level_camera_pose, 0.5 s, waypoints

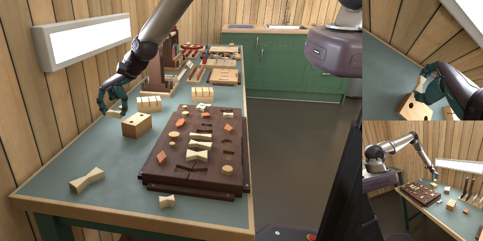R -221 338 778, -1 100 0, -97 -1 25, 46, tips 15 16 124, 24 78 126, 6 78 125, -10 42 59, -21 40 53. Base. Camera 429, 0 43 90, 100 1 0
R445585445499600500403499525046t500500500i500500500m500500500r500500500l500500500 B500500500

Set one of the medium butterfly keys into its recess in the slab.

R478582439500600500401500516032t501508499i500495500m500496499r500501497l500501498
